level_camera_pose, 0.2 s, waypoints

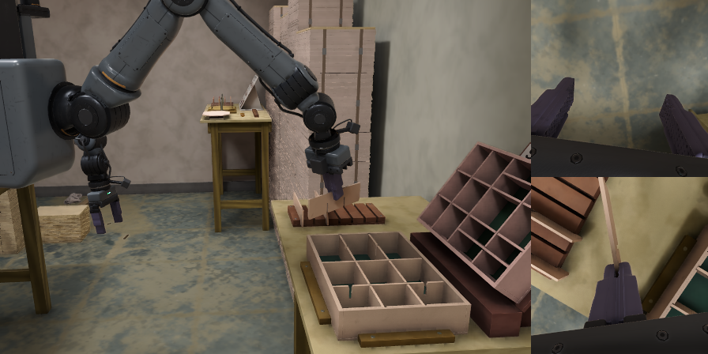R 163 318 1035, 24 94 24, 70 0 -71, 3. L -523 544 1429, 14 99 -2, -23 1 -97, 94. Base. Camera 1291, 0 26 97, 100 1 0
R541580509524594524570500429003 L369636607514599498477501403094 B500500500

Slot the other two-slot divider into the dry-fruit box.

R545580493530594516546500411000
